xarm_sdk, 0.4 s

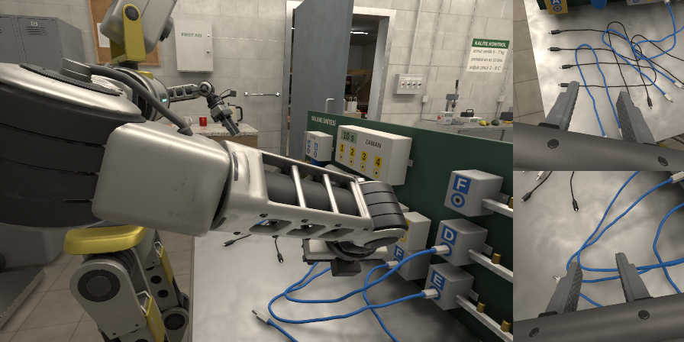R 405 -323 162, 13 66 -74, 98 -18 1, 42. L 337 406 286, 53 -24 -81, -41 -91 0, 46. Base. Camera 197 -696 445, 20 94 -29, 98 -21 1
right.set_servo_cartesian([404.6, -322.5, 162.2, 179.6, -42.3, 79.6])
right.set_gripper_position(321)
left.set_servo_cartesian([336.7, 405.6, 286.3, 179.8, -35.7, -24.3])
left.set_gripper_position(358)
base.move(0.0, 0.0, 0.0)

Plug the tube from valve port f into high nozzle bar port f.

right.set_servo_cartesian([352.0, -316.2, 124.2, 179.9, -41.9, 108.0])
right.set_gripper_position(344)
left.set_servo_cartesian([336.8, 405.6, 286.2, 179.8, -35.7, -24.3])
base.move(-0.2, 0.0, 0.0)
